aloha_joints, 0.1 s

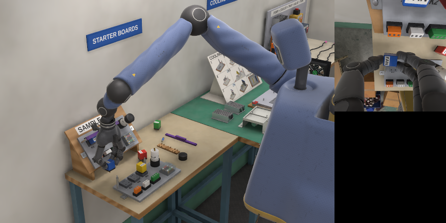R joints 127 -16 -120 86 -56 33 -72, 690 319 109, 10 -5 -99, -9 -99 4, 28, tips 0 -26 175, 15 25 177, -15 24 177. Torso joints 581. Camera -343 1392 1069, 51 -74 -45, -83 -56 -1
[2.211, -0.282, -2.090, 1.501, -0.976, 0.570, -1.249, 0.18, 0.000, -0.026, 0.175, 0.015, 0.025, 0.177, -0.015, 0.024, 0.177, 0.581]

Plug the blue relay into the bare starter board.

[2.255, -0.242, -2.110, 1.571, -0.845, 0.584, -1.609, 0.09, 0.000, 0.009, 0.158, 0.015, -0.002, 0.166, -0.015, -0.004, 0.166, 0.581]
